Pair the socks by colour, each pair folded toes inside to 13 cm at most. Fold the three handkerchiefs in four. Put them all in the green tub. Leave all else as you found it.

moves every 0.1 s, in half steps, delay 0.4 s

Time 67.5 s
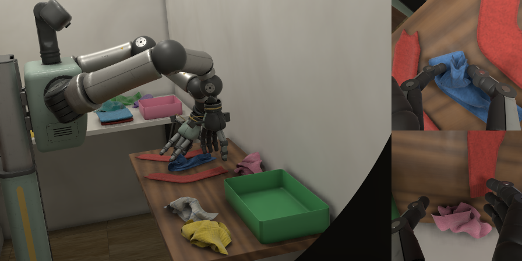C516 R503646688500600500459500591089t500446645i523553646m500553647r477553647e474552624 L467662732448586502542523588033t500526645i523398629m500475646r477397629e443561759

L497480503t500501500m500498500
L497474503t500504500m500495500e494478490
L497472503t500501500m500498500e493472486
L499468504t500505500m500496500
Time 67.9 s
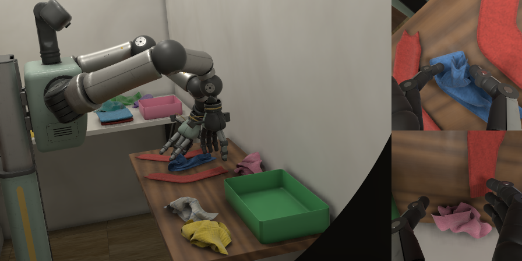C516 R503646688500600500459500591089t500446645i523553646m500553647r477553647e474552624 L467660732448586502542523588041t500531645i523398629m500472647r477397629e443560759

L499468504m500496500
L499480502t500504500
L498492501
hold
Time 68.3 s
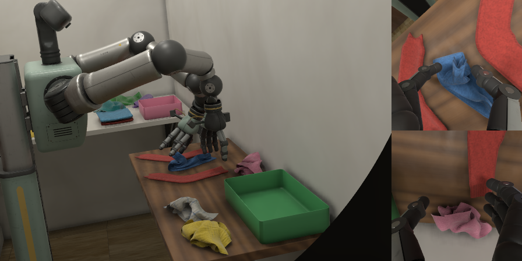C516 R503646688500600500459500591089t500446645i523553646m500553647r477553647e474552624 L467655733448586502541523588047t500533645i523398629m500468647r477397629e441554758

hold
hold
Rt500496501i500507500m500503501r500508500
Rt500489501i500522498m500510501r500520498
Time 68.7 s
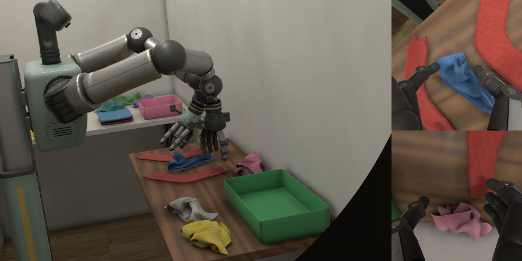C516 R503646688500600500459500591089t500446645i523553646m500553647r477553647e474552624 L468652733448586502541523588054t500537645i523398629m500465646r477397629e441553758

Rt500485501i500534493m500516500r500537491
Rt500483499i500541483m500516499r500536486
Ri500527486m500511499
Ri500514490r500512492
Ri500505496r500507495
Rr500506496
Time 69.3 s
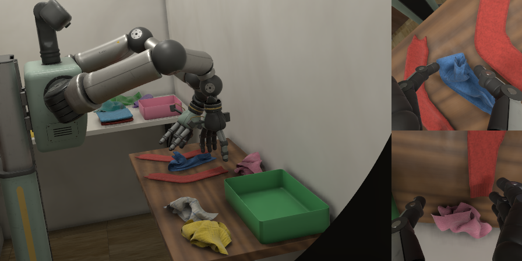C516 R503646688500600500459500591114t500434646i523581643m500566648r477582643e474552624 L468652733448586502541523588054t500537645i523398629m500465646r477397629e441553758

Rt500502500m500498500
R498498501500504500500t500504502m500495502r500501499 L490496506501500496500
R498498501500506500500t500510503i500498501m500485504r500498502 L483492510500500494500
R497496503500508500500t500502500i500500499m500498500r500501499 L476490514498500491500
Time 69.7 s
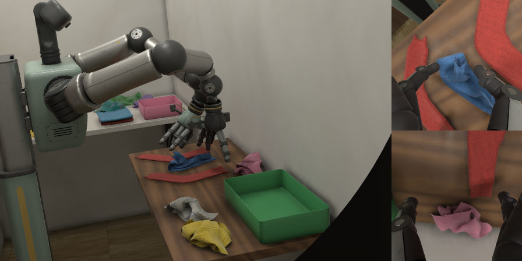C516 R503646688500600500459500591126t500425645i523602630m500574647r477601630e474552624 L468652733448586502541523588054t500537645i523398629m500465646r477397629e441553758

R497496505500510500500t500502501i500500499m500496501 L473490516499500489500
R494498507500512500500t500513503i500497502m500480503r500499500 L473488516499500489500
R494498509500514500500t500500498i500502499m500502498r500502498 L471486515499500487500
R495498511500514500500t500500498i500502499m500505497e500494515 L468486519500500485500
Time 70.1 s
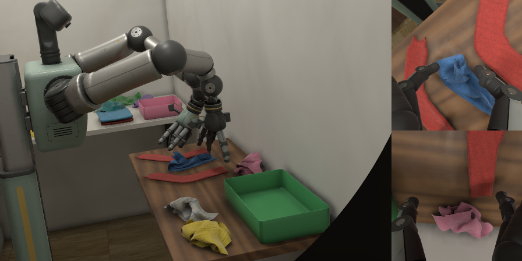C516 R503646688500600500461500592117t500430647i523601631m500565649r477600631e474553624 L466651734451587502542522588054t500537645i523398629m500465646r477397629e439550766

R495498513500514500500t500498497m500508496e499488518 L466486520500500485500
R494498517500516500500t500502498m500501498 L465486522500500485500
R493498519500518500500t500505499m500497499 L467486524500500485500
R493498519500518500500t500506499m500496499 L466490526500500485500
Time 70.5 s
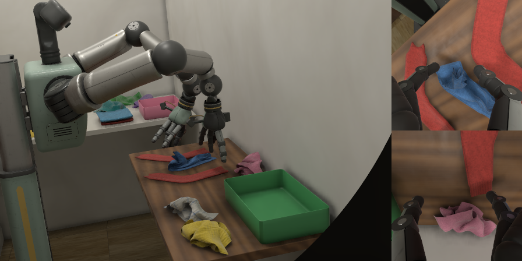C516 R502646689500600500471500596106t500435647i523602630m500559650r477598633e474552625 L461649737459591501544518588054t500537645i523398629m500465646r477397629e435546779

R493498521500520500500t500506500m500495500 L464490526498500483500t500499500m500501500
R492500531501526498500t500507500m500495500e502494532 L464494528498500483500
R491500543501532498500t500508500m500494500e501488546 L465496530500500485500t500498500m500502500
R489502557500536500500t500508500m500491500e504496557 L464498534501500488500t500497500i500501501m500504500r500501501
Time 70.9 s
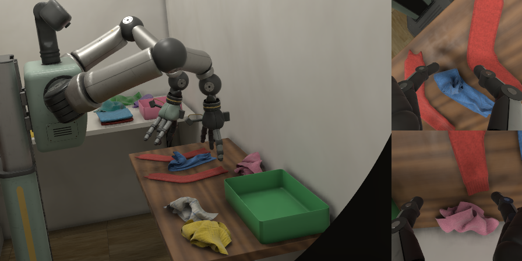C516 R501646693500600500483500598107t500437645i523603629m500561647r477600632e474552629 L454646742470595501546513588054t500537645i523398629m500465646r477397629e428543792

R487506567500536500500t500507500m500490500 L464498536501500490500t500495499i500505504m500508499r500504504
R486508577500536500500t500506500m500490500 L463500540498500491500t500498500i500499500m500502500r500501500
R487510581500536500500t500506500m500495500 L464498542498500491500t500497500i500499500m500504500e453498546
R486510585500536500500t500507500m500495500 L464498542500500492500t500499500i500497498m500500501r500497498e453496539
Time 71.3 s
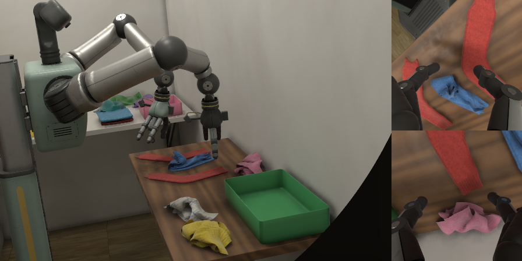C516 R500646701500600500504500600092t500445645i523603629m500555647r477600632e475550637 L447645748481598501547508588052t500536645i523398629m500466647r477397629e419541803

R486512585501536498500t500507500m500494500e492516587 L463498538500500492500t500498500m500503500
R488512578501536498500t500508500e488514579 L469498533500500492500t500494499i500503502m500508498r500499499
R490512572502536499500t500508500m500494500e487518573 L473498532501500490500t500498500i500500499m500502500r500498498
R490512562502534501500t500508500m500495500e488522563 L477500525500500492500t500499500i500499499m500502500r500499499
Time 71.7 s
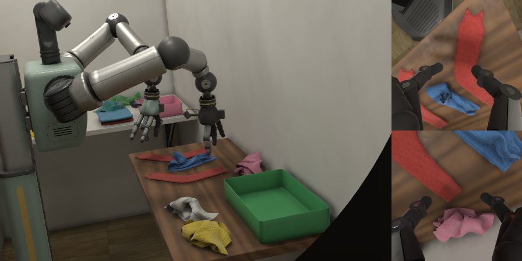C516 R498649717500600500531501595076t500452645i523603629m500545647r477600632e476555653 L440645757488599500548506588044t500532645i523398629m500471646r477402633e409540813

R493512550502532501500t500509500m500494500e487518557 L483498516500500492500t500496499i500502502m500506499r500503502
R497514536501530498500t500505500m500495500e489518543 L489498510502500492500t500498501i500499499m500499501r500499499
R498512524501526498500t500505500m500495500e492518531 L495498503502500494500t500498500i500500501m500503500r500499500
R498514516502520501500t500505500m500495500 L496498499t500500501i500498498m500496501r500497498
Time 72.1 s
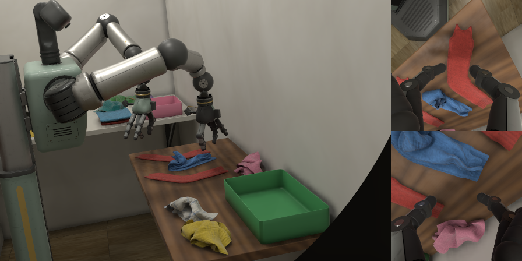C516 R496652734500600500555500583061t500460645i523603629m500538647r477600632e473558669 L433645765495600499548503588036t500529644i523399630m500475646r477398630e399541821

R499514512502516501500t500505500m500495500 L499498498
R498514508500512500500t500506500m500495500
R498512506501512498500t500506500m500495500
R499512504501510498500m500495500
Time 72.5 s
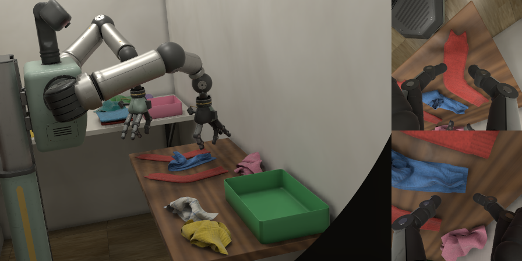C516 R495655742500600500572500570048t500467645i523603629m500533647r477600632e472561676 L432645767500600499548500588033t500527645i523399630m500477646r477397629e396542823

R499512504500510500500t500508498i500498502m500489497r500501499
R498512501500508500500t500502500i500501500m500499500r500503498
R499508498500506500500t500503500m500498500
R499504498t500499500m500502501
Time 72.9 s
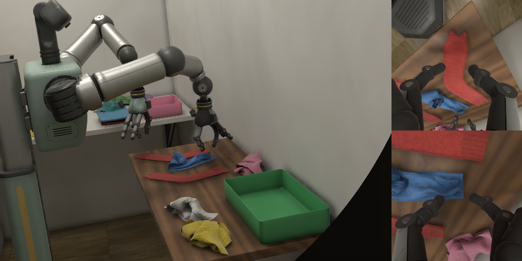C516 R495658745500600500578500562036t500473645i523603629m500527647r477600631e471564678 L432645767500600499548500588036t500528645i523398629m500474647r477397629e396542823

Rt500499500
R499498498
hold
hold
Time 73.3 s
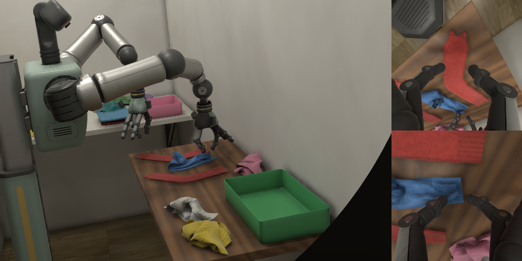C516 R495660745500600499581500558028t500477645i523602629m500522646r477602630e471566679 L432645767500600499548500588036t500528645i523398629m500474647r477397629e396542823

hold
R499498496 L499498496
hold
R499498496 L499498496
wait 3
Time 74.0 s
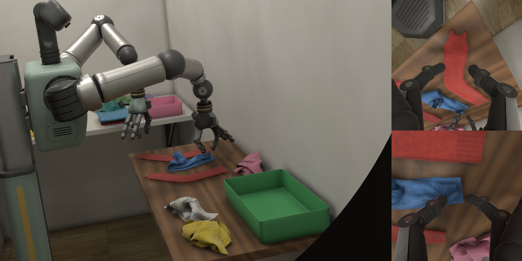C516 R495661745500600499581500558029t500476645i523602630m500523646r477602629e471566679 L432645767500600499548500588036t500528645i523398629m500474647r477397629e396542823

R499500498
R499504498t500501500i500501499m500499500
R499506498t500503499i500500499m500496499r500499501
R499508496t500501500i500501499m500500501r500501500
R497508495t500502500m500498500r500500501
R497510495t500507498i500500499m500491497r500496503
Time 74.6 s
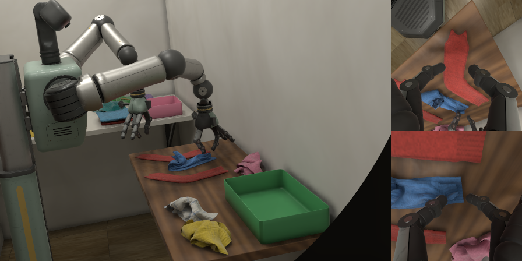C516 R496661745500600499581500558029t500476645i523602630m500522646r477602629e471566679 L432645767500600499548500588036t500528645i523398629m500474647r477397629e396542823

R499508498t500499500i500502498m500499500r500499500
R499508498t500503499i500501499m500495499r500499501
R499506498t500499501m500503502r500503498
R499504496i500504496
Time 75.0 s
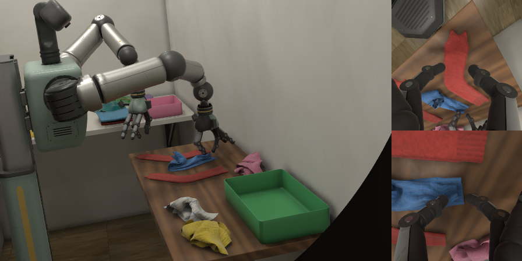C516 R495663745500600500581500558022t500479644i523600632m500519646r477601630e472568679 L432645767500600499548500588036t500528645i523398629m500474647r477397629e396542823

R499502496
hold
hold
hold
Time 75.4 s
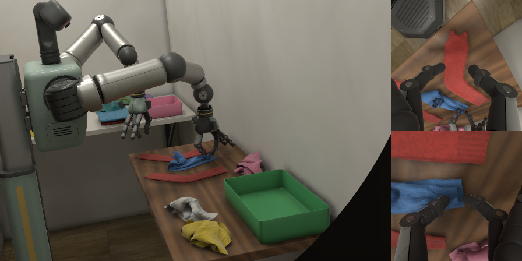C516 R496665745500600499581500558021t500479644i523598633m500518646r477603629e472569679 L432645767500600499548500588036t500528645i523398629m500474647r477397629e396542823

hold
R499500498
R499502498
R499504498
R499504498
R499504498
R497504497
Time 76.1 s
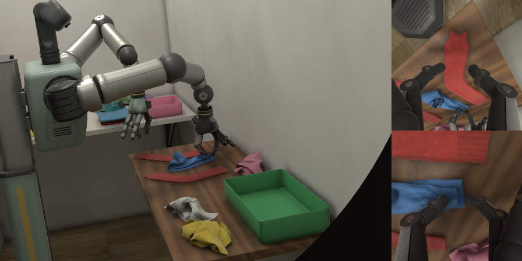C516 R496665745500600500581500558022t500479645i523598633m500519647r477603629e472569679 L432645767500600499548500588036t500528645i523398629m500474647r477397629e396542823

R497504497
R499504498m500498499
Rt500503499i500503497m500493498r500498501
Rt500500501i500504496m500499500r500499500
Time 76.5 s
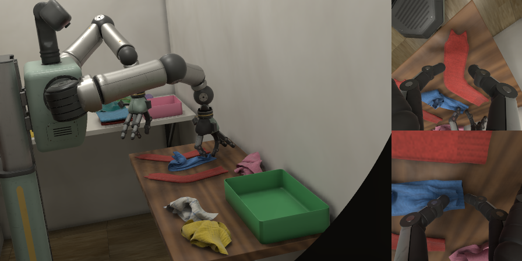C516 R496666745500600499581500558022t500479645i523598633m500519647r477603629e472570679 L432645767500600499548500588036t500528645i523398629m500474647r477397629e396542823

Rt500500501r500501499
Rt500502500i500504496m500497499r500501500
Rt500500501i500505496m500500501r500501500
Rm500501500
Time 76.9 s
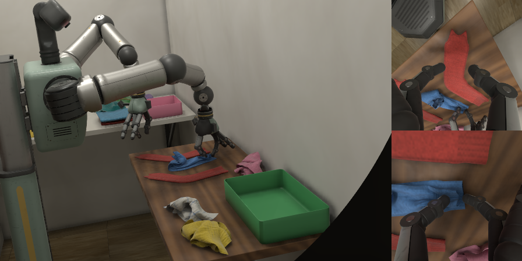C516 R495667745500600499581501558017t500480644i523598634m500515646r477601630e472570679 L432645767500600499548500588036t500528645i523398629m500474647r477397629e396542823

Rt500503499i500504497m500496499r500499501
Rt500501500i500503497m500499500r500500499
Rt500504500m500499500
Rt500502500i500500499m500498500
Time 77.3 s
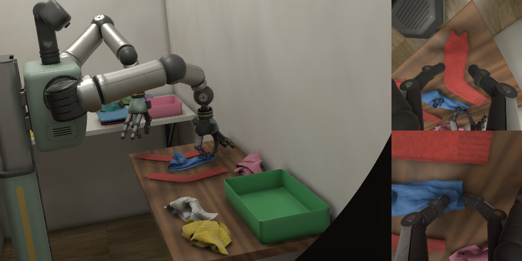C516 R495666745500600499581501558018t500481645i523600632m500516646r477602629e472570679 L432645767500600499548500588036t500528645i523398629m500474647r477397629e396542823

Rt500506498i500495504m500492497r500499501
Rt500508497i500494505m500488495r500497503
Rt500507498i500494505m500490496r500495504
Ri500494505r500494505
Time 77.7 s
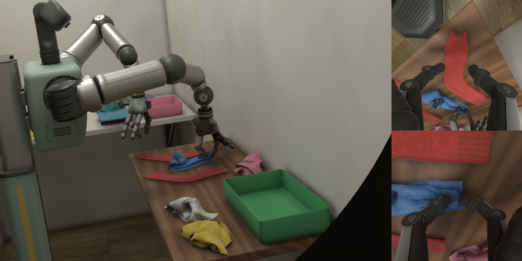C516 R495667745500600499581501558013t500483644i523602630m500514646r477599632e472570680 L432645767500600499548500588036t500528645i523398629m500474647r477397629e396542823

R499502498t500504499i500493505r500494504
Ri500493504m500495499r500495503
Ri500493504
Rt500504499i500493504r500501499
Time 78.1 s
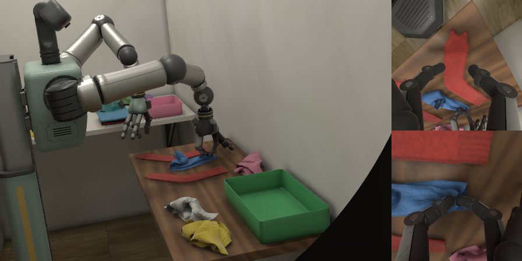C516 R496667745500600499581501558000t500488643i523595635m500506643r477594636e472570679 L432645767500600499548500588036t500528645i523398629m500474647r477397629e396542823

R499504498t500505499i500493504m500495498
Ri500493504
Ri500493503m500494498
hold
